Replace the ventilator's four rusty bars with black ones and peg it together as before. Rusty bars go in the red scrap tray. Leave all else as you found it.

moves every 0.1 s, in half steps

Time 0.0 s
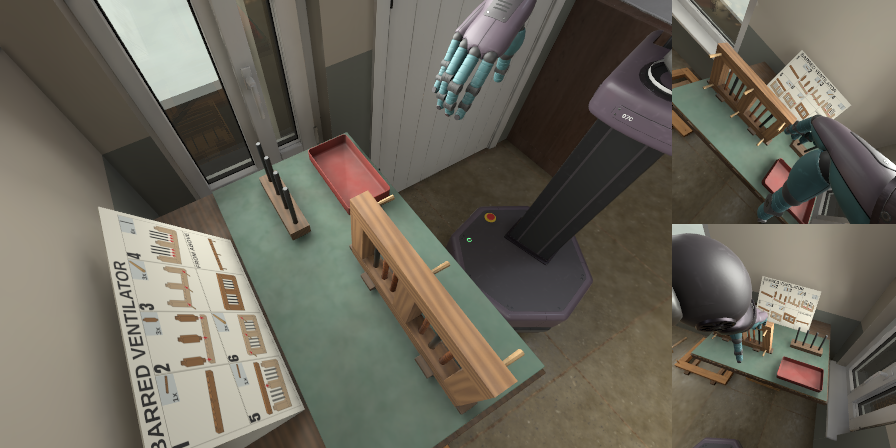C558 R554587361500600500428500430096t515488623i521606624m504606625r487607622l472604602e648492387

R501500502
B505498500
B517493500
R498500499 B532487500
B541483501
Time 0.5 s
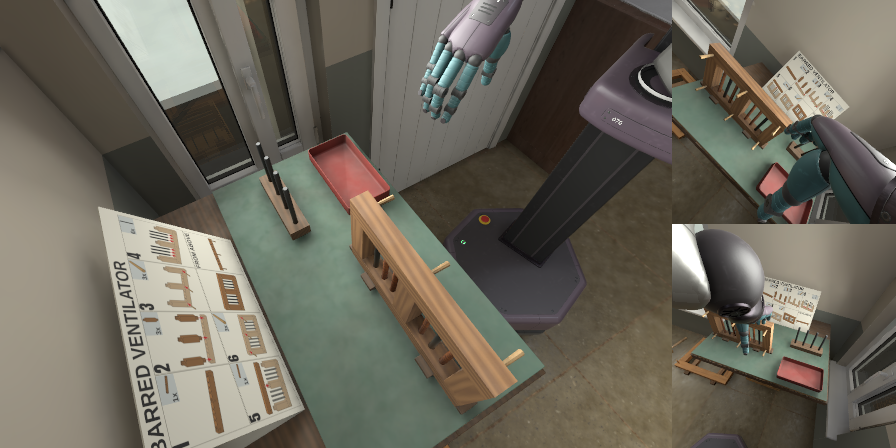C558 R545587358500600500428500431096t515488623i521606624m504606625r487607622l472604602e641492384

B541483501
B532487500
B516493500
hold
hold
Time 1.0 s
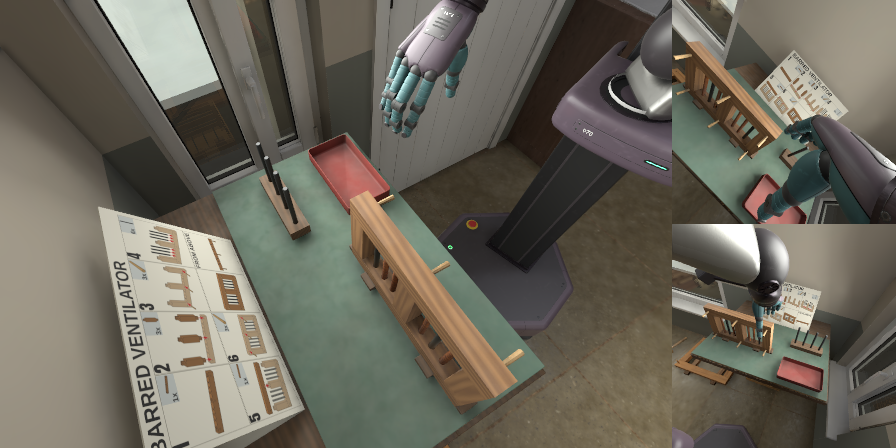C558 R533587353500600500428500430096t515488623i521606624m504606625r487607622l472604602e628492379

hold
hold
hold
hold
hold
hold
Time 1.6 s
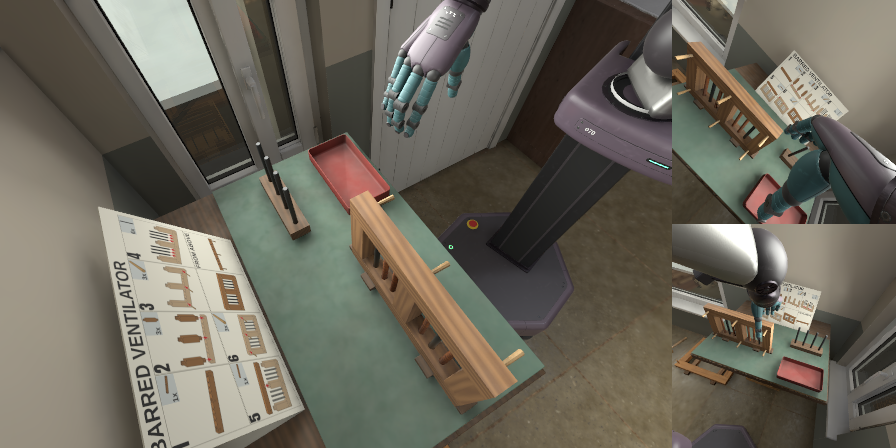C558 R534587353500600500428500430096t515488623i521606624m504606625r487607622l472604602e628492379

hold
hold
Re506510498
hold
Re512522499
Re514526498
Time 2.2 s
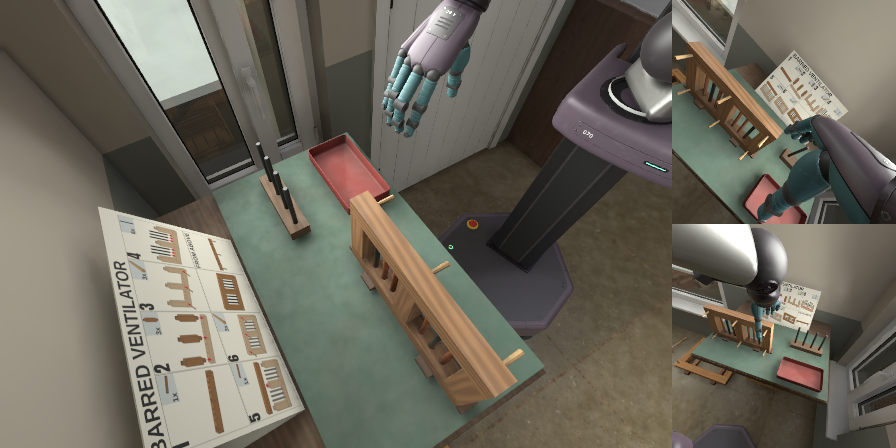C558 R533587353500600500428500430096t515488623i521606624m504606625r487607622l472604602e629494379

R502498501e516532497
Re518534497
Re518538499
Re518542499
R501498502e518546497
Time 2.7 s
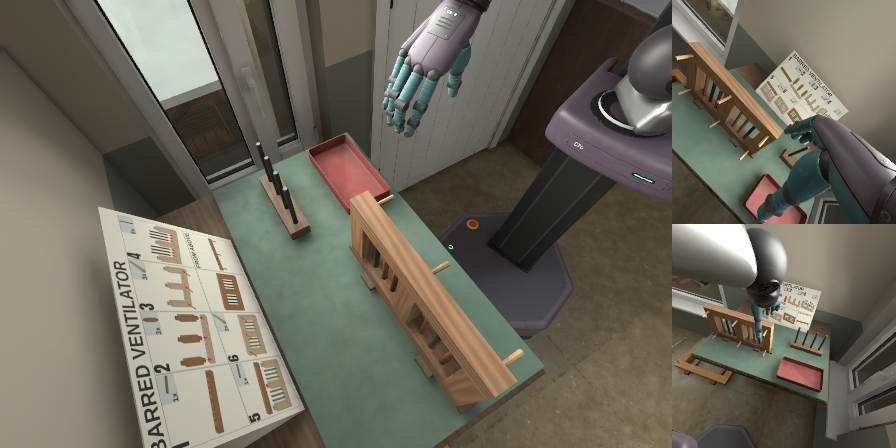C558 R534587353500600500428500430096t515488623i521606624m504606625r487607622l472604602e632501378

Re518550497
Re518552497
Re516554497
Re514554498
Re514554498
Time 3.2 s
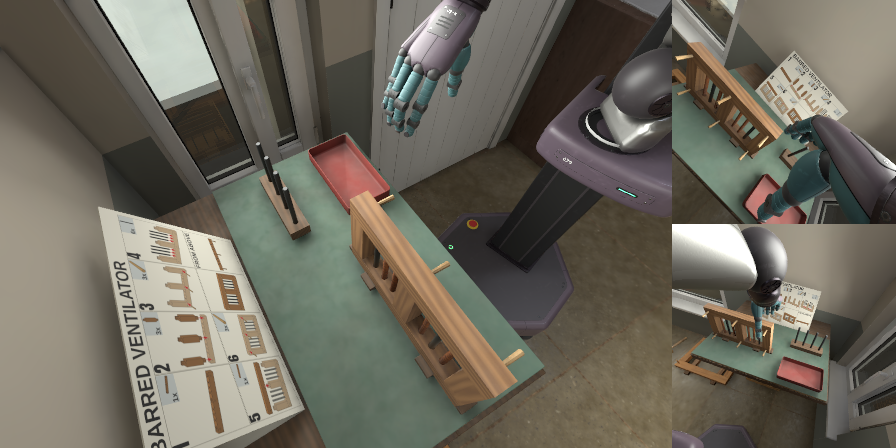C558 R534587353500600500428500430096t515488623i521606624m504606625r487607622l472604602e636512378

Re512554499
Re510554499
Re508554500
Re506554500
Re506554498
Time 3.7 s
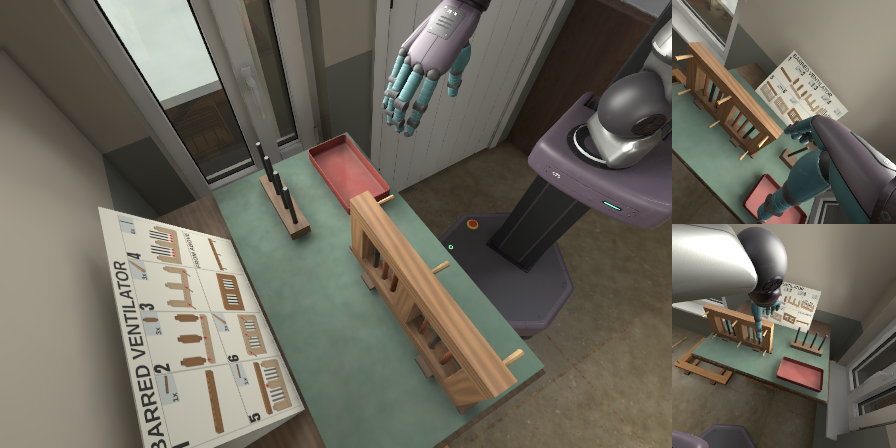C558 R534587353500600500428500430096t515488623i521606624m504606625r487607622l472604602e638523377

Re504554499
R500500500e502554499
Re502554499
Re500554500
Re498552501
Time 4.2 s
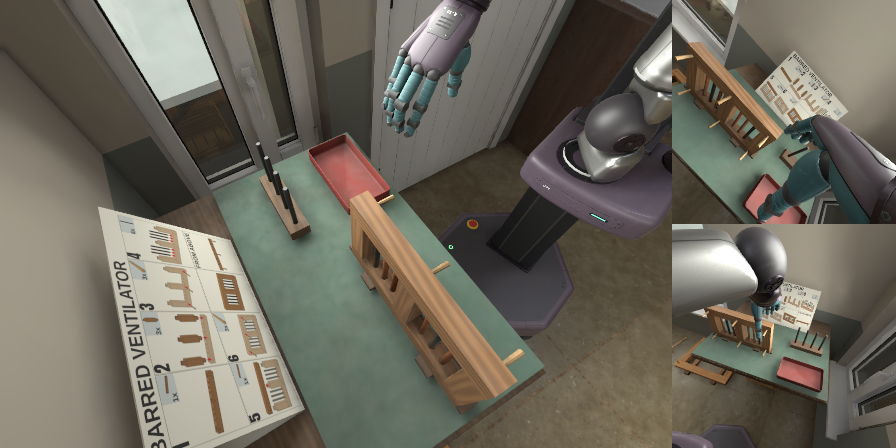C558 R534587353500600500428500430096t515488623i521606624m504606625r487607622l472604602e639535377

R501500502e498546501
Re498538501
Re498530501
Re498526501
R501502502
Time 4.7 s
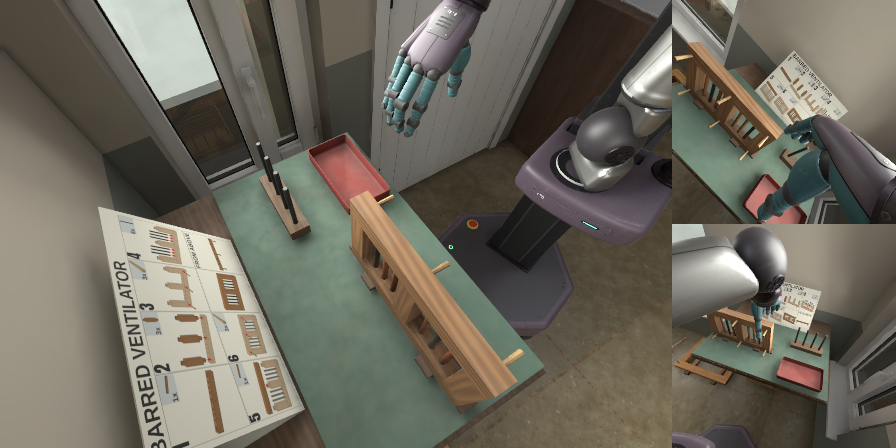C558 R534587353500600500428500430096t515488623i521606624m504606625r487607622l472604602e639543377

Re498514501
hold
hold
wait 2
Rm500499500
Ri498500500m500485500r500492501l500499501
